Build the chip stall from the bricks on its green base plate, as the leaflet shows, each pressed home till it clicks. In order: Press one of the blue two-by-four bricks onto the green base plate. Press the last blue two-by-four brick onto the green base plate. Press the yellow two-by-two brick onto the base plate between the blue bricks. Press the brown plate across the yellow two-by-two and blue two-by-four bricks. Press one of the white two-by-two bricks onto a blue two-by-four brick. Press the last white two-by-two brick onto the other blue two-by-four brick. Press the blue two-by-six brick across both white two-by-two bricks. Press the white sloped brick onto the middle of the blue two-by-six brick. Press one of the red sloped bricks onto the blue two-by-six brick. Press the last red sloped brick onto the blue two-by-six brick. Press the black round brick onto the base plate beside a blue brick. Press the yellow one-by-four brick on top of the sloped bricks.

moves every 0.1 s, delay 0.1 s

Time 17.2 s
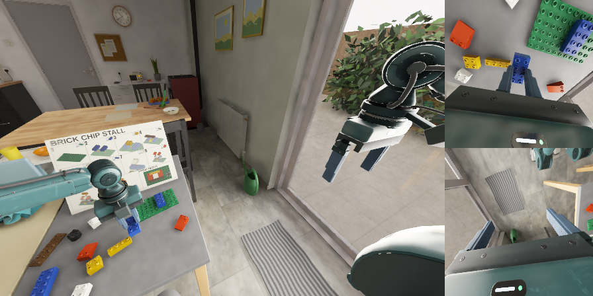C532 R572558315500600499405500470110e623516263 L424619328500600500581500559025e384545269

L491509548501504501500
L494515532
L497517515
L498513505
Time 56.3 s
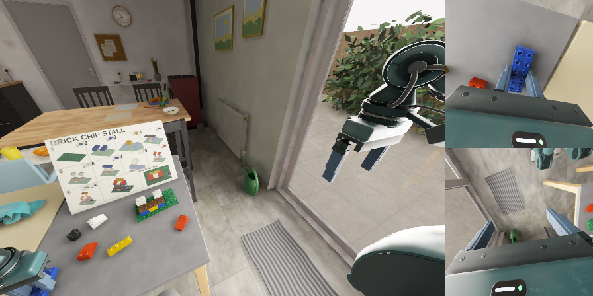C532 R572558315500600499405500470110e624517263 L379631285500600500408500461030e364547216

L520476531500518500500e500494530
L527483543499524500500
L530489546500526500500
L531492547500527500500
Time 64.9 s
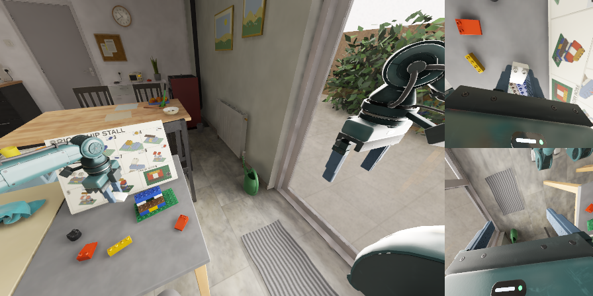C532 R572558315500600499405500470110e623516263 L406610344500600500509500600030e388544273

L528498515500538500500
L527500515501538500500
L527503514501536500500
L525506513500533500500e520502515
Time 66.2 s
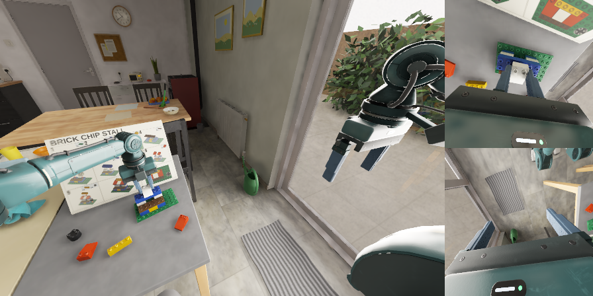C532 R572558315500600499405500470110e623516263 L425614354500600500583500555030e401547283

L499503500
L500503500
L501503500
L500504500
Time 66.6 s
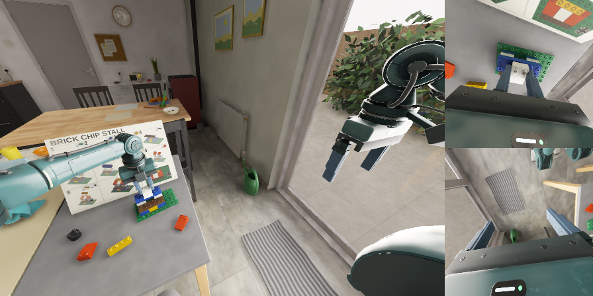C532 R572558315500600499405500470110e623516263 L425615353500600500583500555030e401548283

L499506500
L500509500
L499513500
L499514500
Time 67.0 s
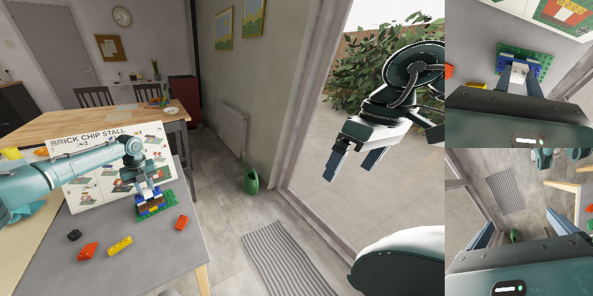C532 R571558315500600499405500470110e623516263 L425616354500600500583500555031e401549283

L499513500
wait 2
L499507500
L499502500
L500501500
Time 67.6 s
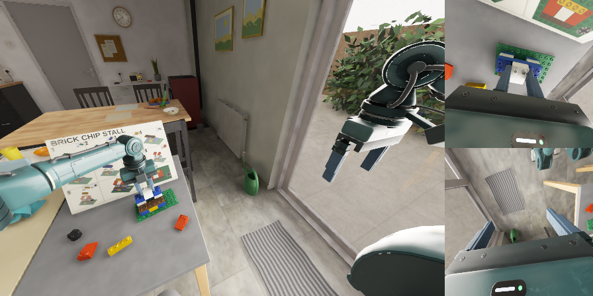C532 R571558315500600499405500470110e623516263 L425616354500600500583500555030e401549283

L500501500500500501511
hold
L500500500500500500500
hold
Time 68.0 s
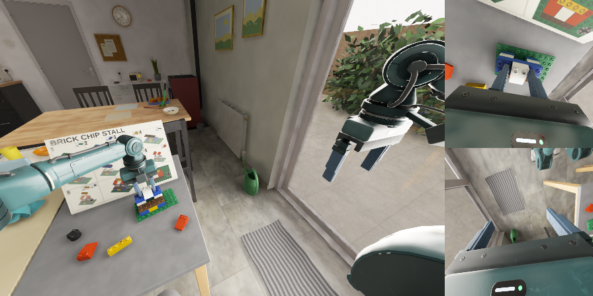C532 R572558315500600499405500470110e623516263 L425617354499600500583501555041e401549283

hold
hold
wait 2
L500487500
L503475498500498500500
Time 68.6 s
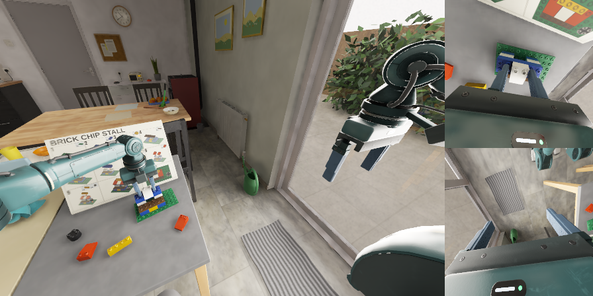C532 R572558315500600499405500470110e623516263 L425616353499600500583501555041e401548283

L519474489500491500500e494482497
L536483478500483500500
L545495472500478500500
L547506470499476500522
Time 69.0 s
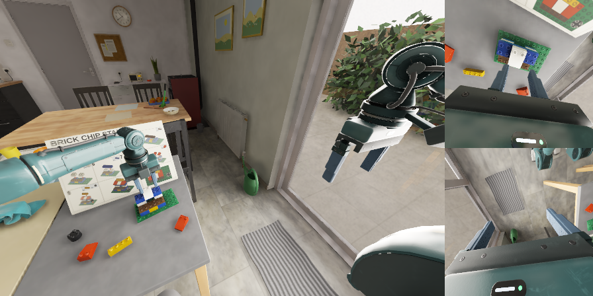C532 R572559315500600499405500470110e623516263 L435608347499600501573500568041e398543281

L544520473499478499500
L540530475500480499500
L536533477500482500500
L532530480500483500500e511513506
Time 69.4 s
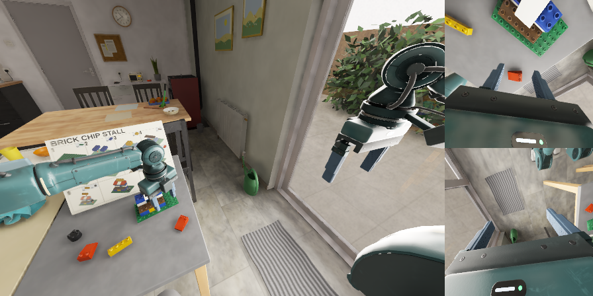C532 R572559315500600499405500470110e623516263 L453616336500600501549500587063e401549283

L523523486499488500500
L514516491499492500500
L507508496
hold
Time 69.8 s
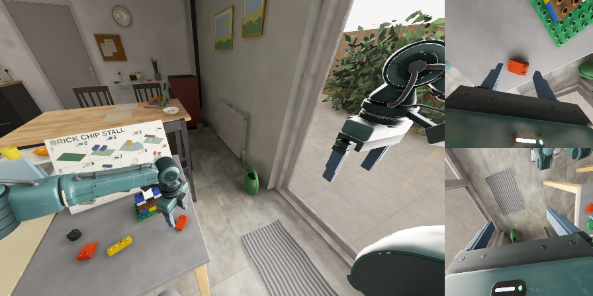C532 R572558315500600499405500470110e623516263 L461624331499600500535500594063e404551284

L500500500
hold
L500502500
L501509500
L502517499
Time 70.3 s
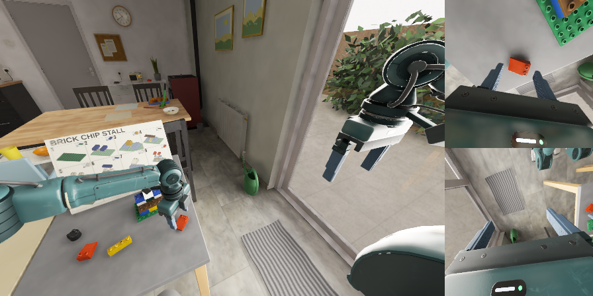C532 R572558315500600499405500470110e623516263 L462625330500600500534500594063e405552284

L501519499
L500516500501500500472
L500510500
L500505500
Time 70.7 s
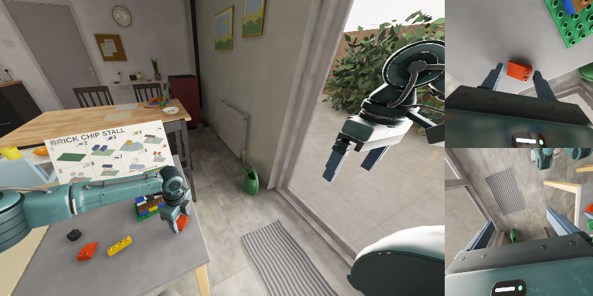C532 R572558315500600499405500470110e623516263 L462632330500600500534500594059e406556284

hold
hold
hold
L500488500
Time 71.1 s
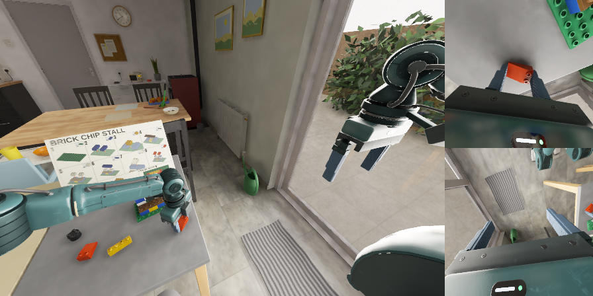C532 R572558315500600499405500470110e623516263 L462633330500600500534500594047e406556284

L499474502500498500500
L489463511500489500500e494479500
L479459520500480500500e493476499
L472457526500475500500
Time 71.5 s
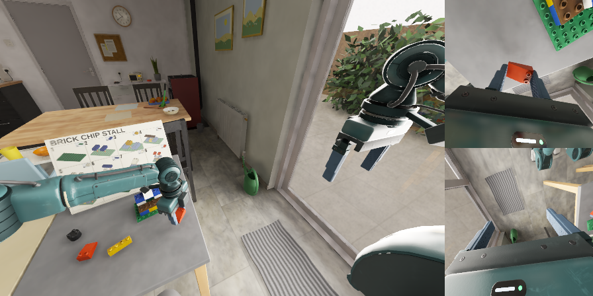C532 R572558315500600499405500470110e623516263 L459622333500600500524500597047e404551284

L470460527500472500500
L466472531500468500500
L462486535500465500500
L462501535500465500500
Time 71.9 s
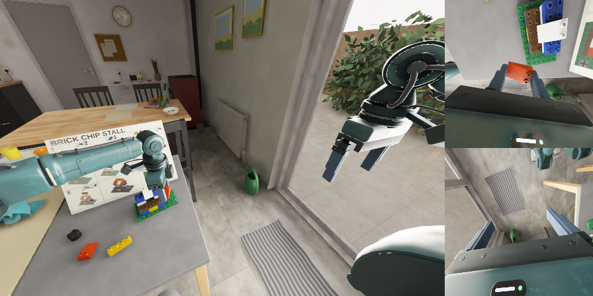C532 R572558315500600499405500470110e623516263 L446608346500600500481500598047e402544284

L465509532501468500500
L478516521501480500500
L491519509501492501500e508507504
L498515502
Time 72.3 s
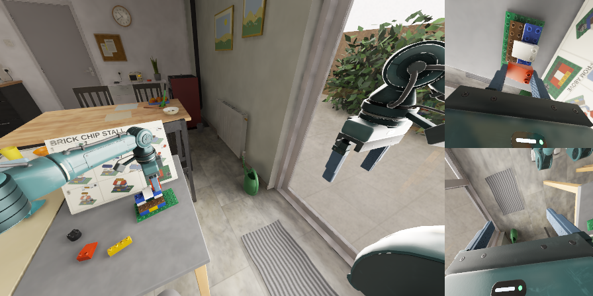C532 R572558315500600499405500470110e623516263 L434612356501600499446501584047e407547286

L500508500
hold
hold
hold
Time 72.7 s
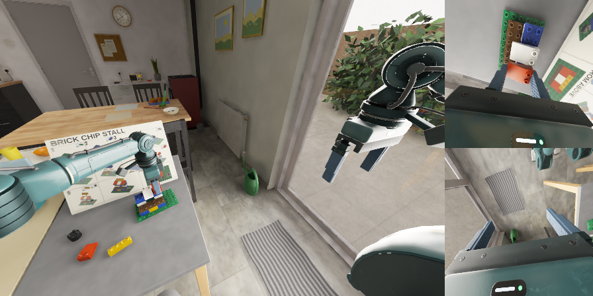C532 R572559315500600499405500470110e623516263 L434616357500600500445500584047e408549287

L498501499500500499500
L496502498499499499500
L497503498
L500503500
L500503500
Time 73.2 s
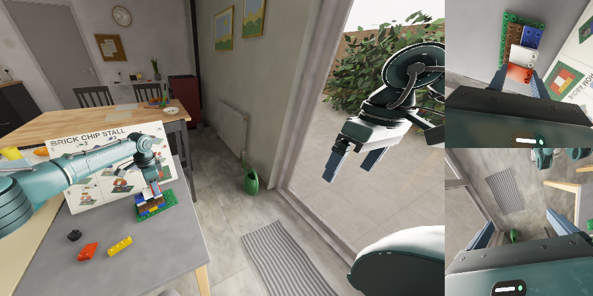C532 R572559315500600499405500470110e623516263 L433616356501600499445501583047e407549286

L500504500
L500507500
L500510500
L500513500
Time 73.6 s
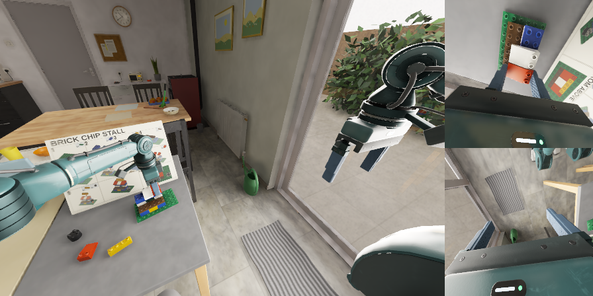C532 R571559315500600499405500470110e623516263 L433617356500600499445501583047e408550287

L500514500
hold
hold
hold
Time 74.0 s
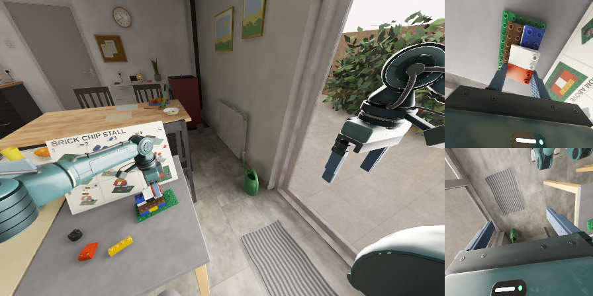C532 R571559315500600499405500470110e623516264 L433618357500600500445501583047e408551287

L500508500
L500502500
L500501500
L500501500500500500511
hold
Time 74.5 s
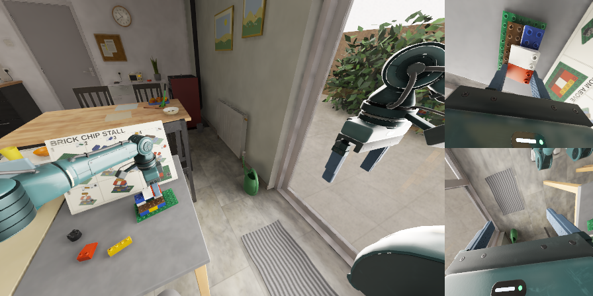C532 R571559315500600499405500470110e623516263 L433618356500600499445501583047e408550286

L500500500
L500499500
hold
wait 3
L500487500
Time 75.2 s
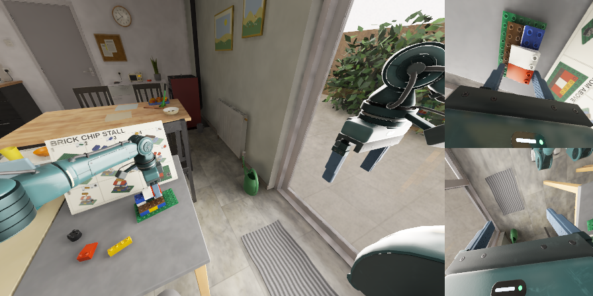C532 R572559315500600499405500470110e623516263 L433618356500600499445501583058e408550286

L500473499500499500500
L497463496500494500500e490479496
L493462491500486500500e484478493
L488473485500476500500e479484488
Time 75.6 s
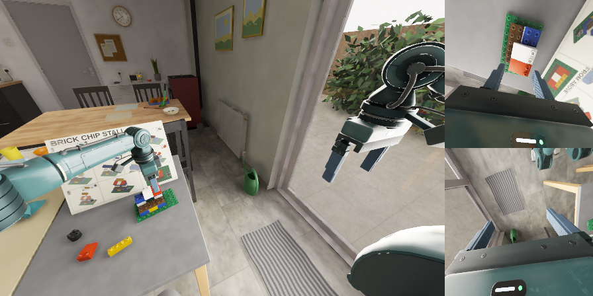C532 R572558315500600499405500470110e623516263 L432606355500600500440500580058e403543284

L484486480500467500506e475490484
L481497477499463500500
L481499477499462499500
L482500477500462499500
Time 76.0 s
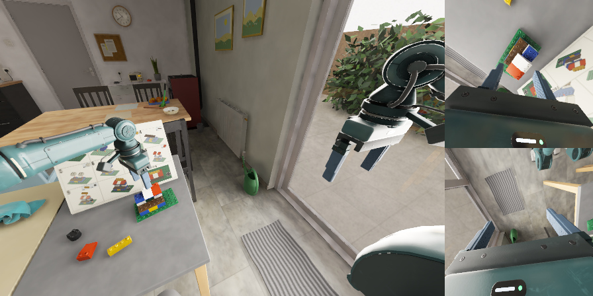C532 R572558315500600499405500470110e623516263 L425600347500600500410500543064e392540277

L482501477500462500500
L482501478499462500500e480495479
L481502478499462500500
L482504478499462500500
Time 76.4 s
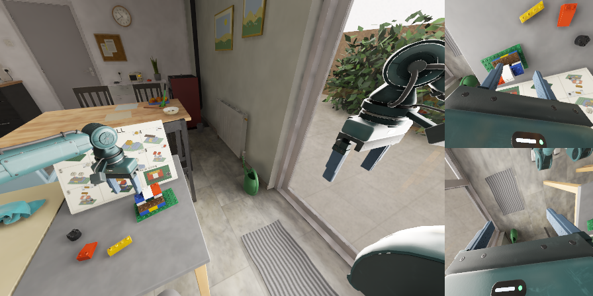C532 R572558315500600499405500470110e623516263 L417600337500600500401500489064e383539268

L482507477499462500500
L482510477500462500500
L481513477500462500500
L481516477499463500500
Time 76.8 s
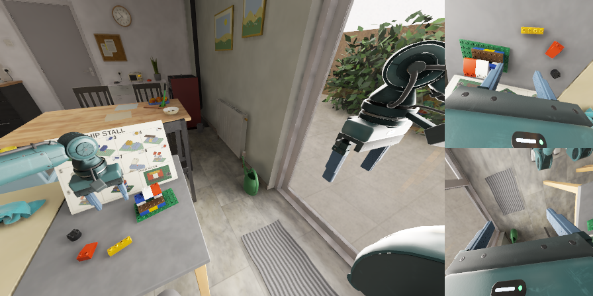C532 R572558315500600499405500470110e623516263 L410603329500600500417501444064e378540261

L481516477499462500500e488503477
L481515478500462500500e488502477
L481515477500462500500e489503476
L482516477499462500500
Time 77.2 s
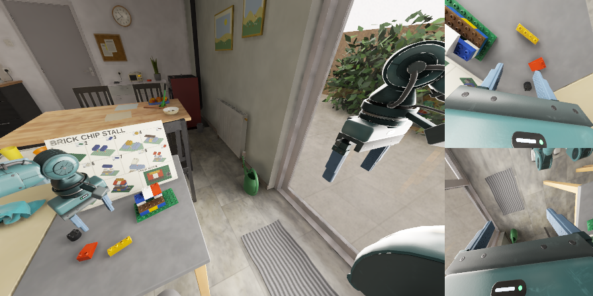C532 R572558315500600499405500470110e623516263 L401610319500600501466501406064e371543248

L482516478499463500500
L484519480500467500500
L487522484500474500500
L493523491500485500500
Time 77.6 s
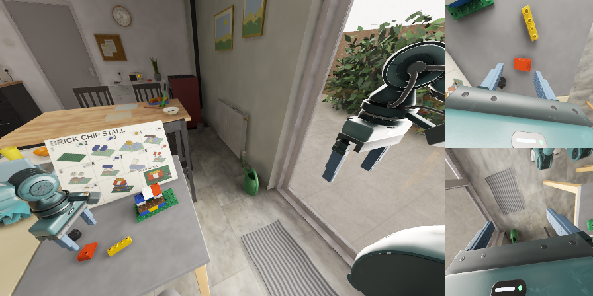C532 R572558315500600499405500470110e623516263 L394618310501600501515500401064e368546240

L497520497
L500512500
hold
hold
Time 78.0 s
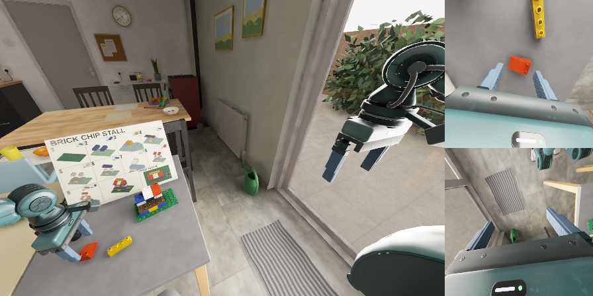C532 R572558315500600499405500470110e623516263 L392625308501600500524500403064e368548239

hold
hold
L500510500
L499519499499501501500
L499521499
